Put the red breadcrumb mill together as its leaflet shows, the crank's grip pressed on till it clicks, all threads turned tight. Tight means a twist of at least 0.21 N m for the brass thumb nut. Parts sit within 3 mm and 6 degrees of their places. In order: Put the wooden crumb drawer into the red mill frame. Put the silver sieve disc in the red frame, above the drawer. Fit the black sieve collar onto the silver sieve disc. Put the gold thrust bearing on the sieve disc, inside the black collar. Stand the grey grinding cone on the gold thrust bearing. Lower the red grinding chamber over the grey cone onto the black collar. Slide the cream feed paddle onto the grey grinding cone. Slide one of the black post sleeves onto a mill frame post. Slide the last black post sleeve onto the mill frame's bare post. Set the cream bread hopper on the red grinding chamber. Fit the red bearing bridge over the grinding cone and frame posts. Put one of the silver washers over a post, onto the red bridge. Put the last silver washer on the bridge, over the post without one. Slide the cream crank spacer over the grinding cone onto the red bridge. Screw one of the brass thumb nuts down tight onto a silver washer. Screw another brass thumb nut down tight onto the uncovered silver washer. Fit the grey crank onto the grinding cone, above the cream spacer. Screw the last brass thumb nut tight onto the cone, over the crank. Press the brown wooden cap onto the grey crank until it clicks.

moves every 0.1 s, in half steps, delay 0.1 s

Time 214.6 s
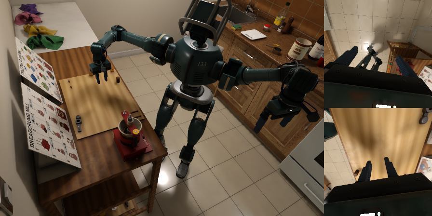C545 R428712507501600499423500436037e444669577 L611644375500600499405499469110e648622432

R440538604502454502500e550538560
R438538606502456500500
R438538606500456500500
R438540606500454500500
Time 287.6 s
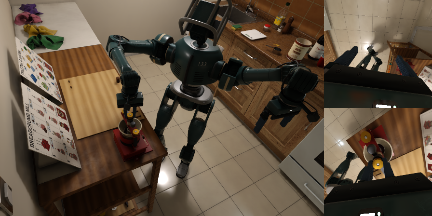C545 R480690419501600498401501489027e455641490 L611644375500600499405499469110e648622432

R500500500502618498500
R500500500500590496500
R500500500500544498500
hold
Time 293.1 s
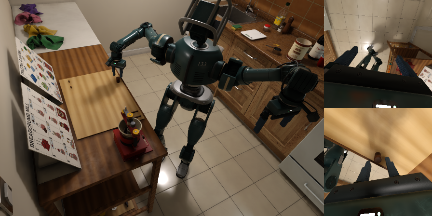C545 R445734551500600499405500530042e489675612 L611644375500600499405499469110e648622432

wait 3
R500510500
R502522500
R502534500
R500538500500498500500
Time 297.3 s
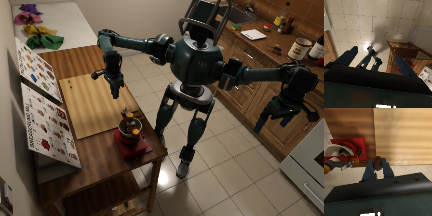C545 R459687450501600500439501579023e437650520 L611644375500600499405499469110e648622432

R560456422500520500500
R552478436500516500500
R530504462498510500500
R510522486
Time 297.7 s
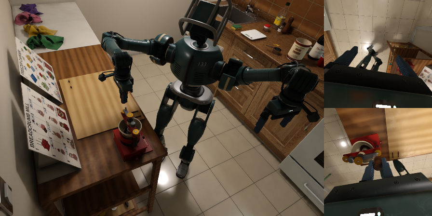C545 R472678433501600500452500587023e447643501 L611645374500600499405499469110e648622432

R500520500
hold
R500502500
hold
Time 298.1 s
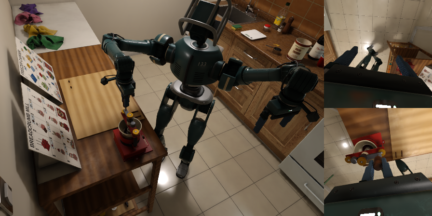C545 R474681431501600499453501588023e447644500 L611644375500600499405499469110e648622432

hold
hold
R500504500500500502500
R502508502
R502510502
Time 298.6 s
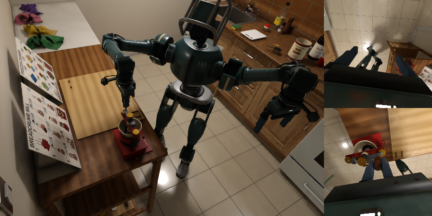C545 R474682431501600499453501588023e447645500 L611644375500600499405499469110e648622432

R500510500
R500510500
R500510500
hold
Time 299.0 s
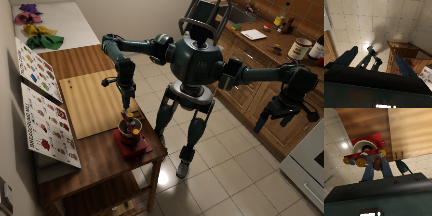C545 R474684432501600499453501588023e447645500 L611644375500600499405499469110e648622432

hold
hold
R500510500
R500522500
R500526500
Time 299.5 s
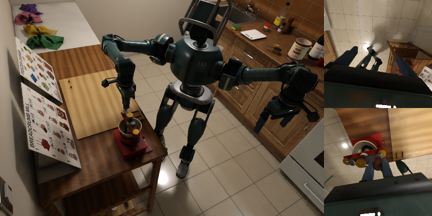C545 R474685432501600499453501588023e446646500 L611644375500600499405499469110e648622432

R500522500
R500518500
R500516500e500498500
R500516500
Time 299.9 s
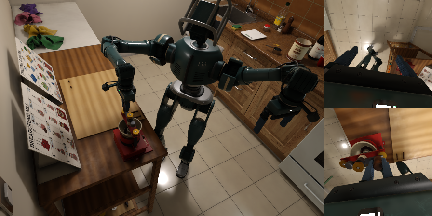C545 R474690432501600499453501588023e445648500 L611644375500600499405499469110e648622432

R500518498
hold
hold
R500512498
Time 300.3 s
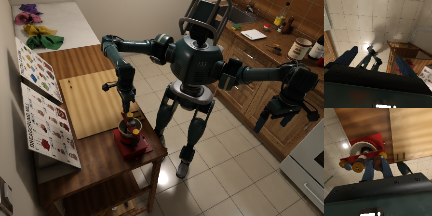C545 R474690432501600498453502588023e445648501 L611644375500600499405499469110e648622432

R500506498
R500500500
R500496500
R500492500
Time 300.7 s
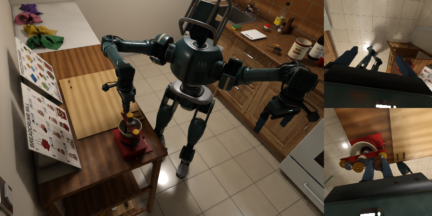C545 R474690432501600499453502588023e445647501 L611644375500600499405499469110e648622432

R500488500
hold
hold
hold
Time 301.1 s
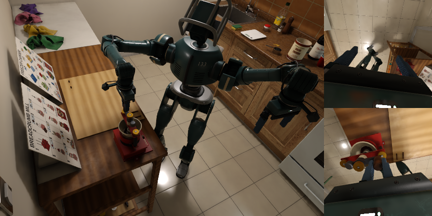C545 R474689432501600500453500588023e446647500 L611644375500600499405499469110e648622432

hold
hold
R500504500
R500508500
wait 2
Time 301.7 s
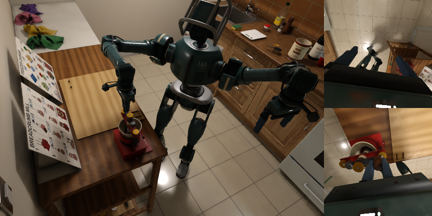C545 R474690432501600500453501588023e446647500 L611644375500600499405499469110e648622432

R500500498500500500511
hold
hold
hold
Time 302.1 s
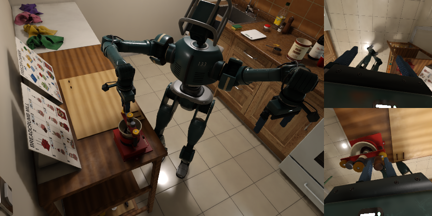C545 R474690431501600500453501588034e446647500 L611644375500600499405499469110e648622432

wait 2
R500488500
R500470502
R502444506
R504428518
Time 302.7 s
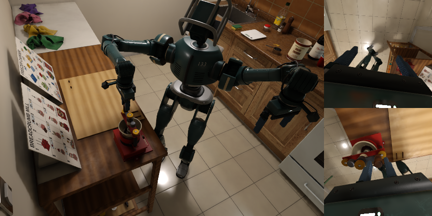C545 R474685432501600500453501588034e446646500 L611644375500600499405499469110e648622432

R514434554
R520452588e482464566
R522468598e480468574
R520478588500500500524e482484564
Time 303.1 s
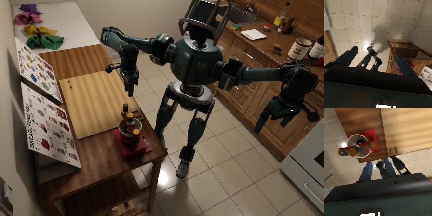C545 R477673445500600499453501588034e445639508 L611644375500600499405499469110e648622432

R516488562e486496544
R510492540502502498540
R504496520502500498536
R500500506502500500500
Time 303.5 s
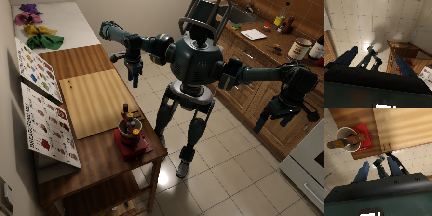C545 R480670457500600499453501589057e442637518 L611644375500600499405499469110e648622432

hold
hold
hold
hold
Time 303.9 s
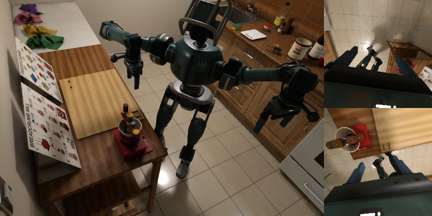C545 R480670457500600500453500588080e442637518 L611644375500600499405499469110e648622432

hold
hold
hold
hold
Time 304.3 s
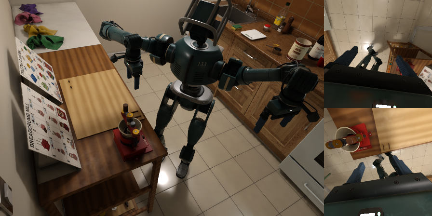C545 R480670457500600500453500588080e442637518 L611644375500600499405499469110e648622432

hold
hold
hold
hold
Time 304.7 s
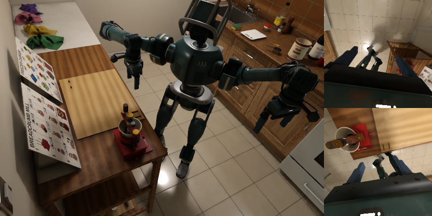C545 R480670457500600500453500588080e442637518 L611644375500600499405499469110e648622432

done
